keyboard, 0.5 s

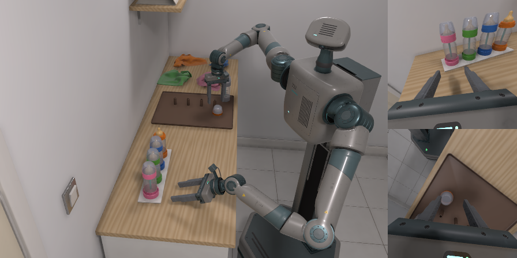R 132 1004 1746, 0 100 0, -94 0 -34, 70. L -58 1052 1066, -86 42 27, 30 0 95, 76. Base. Camera 1111, 0 57 82, 100 -1 0

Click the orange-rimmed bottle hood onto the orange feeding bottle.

R> d7 f17 w11
